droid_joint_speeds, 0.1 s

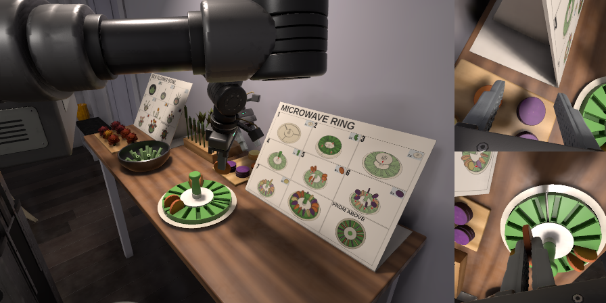R joints 92 25 -103 114 -63 -5 39, 460 -89 151, 2 27 -96, -66 -72 -22, 6. L joints 84 21 -104 78 -39 11 -96, 621 41 120, 11 -57 -81, -92 -37 13, 60. Torso joints 807. Base. Camera 206 -695 497, 37 83 -43, 91 -42 -4

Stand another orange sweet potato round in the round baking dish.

[-0.02, -0.37, -0.14, -0.08, -0.37, -0.02, 0.85, 0.95, 0.02, -0.33, -0.15, -0.45, -0.26, -0.25, 0.28, 0.46, 0.000, 0.000, 0.000, 0.00]
